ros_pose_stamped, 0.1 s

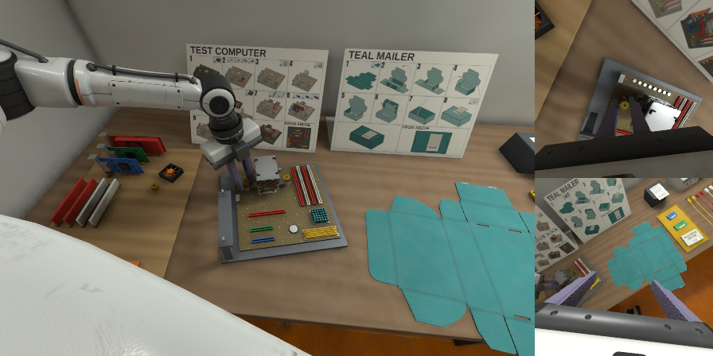R 369 -219 389, 42 3 -91, -34 -92 -19, 128. L 472 240 50, 7 -10 -99, 88 -47 11, 24. Base. Camera 140 31 529, 59 26 -77, 40 -92 0
right_pose: {position: {x: 0.3686, y: -0.2188, z: 0.3894}, orientation: {x: -0.957, y: 0.190, z: -0.210, w: 0.055}}
right_gripper: {position: 0.1280}
left_pose: {position: {x: 0.4715, y: 0.2404, z: 0.0503}, orientation: {x: 0.857, y: 0.511, z: 0.004, w: 0.063}}
left_gripper: {position: 0.0241}
base: {forward: 0.0000, left: 0.0000, turn_left: 0.000}

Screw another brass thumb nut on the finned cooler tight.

right_pose: {position: {x: 0.3688, y: -0.2189, z: 0.3892}, orientation: {x: -0.957, y: 0.190, z: -0.210, w: 0.055}}
left_pose: {position: {x: 0.4717, y: 0.2403, z: 0.0504}, orientation: {x: 0.858, y: 0.509, z: 0.004, w: 0.061}}
left_gripper: {position: 0.0181}
